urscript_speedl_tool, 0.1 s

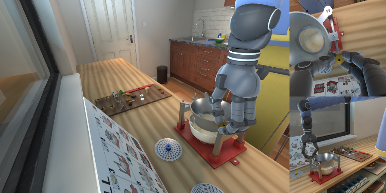R 214 280 313, -1 100 -1, 16 -1 -99, 15, tips 0 -19 176, 15 18 177, -15 19 177. Base. Camera 455, -3 49 87, 100 6 0

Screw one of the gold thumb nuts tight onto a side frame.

speedl(in_tool([0.007, 0.003, 0.004, 0.00, 0.03, 1.58]), a=5)
rq_move(255)
set_thumb([0.000, 0.000, 0.000])
set_index([0.000, 0.000, 0.000])
set_middle([0.000, 0.000, 0.000])
set_base([0.000, 0.000, 0.00])
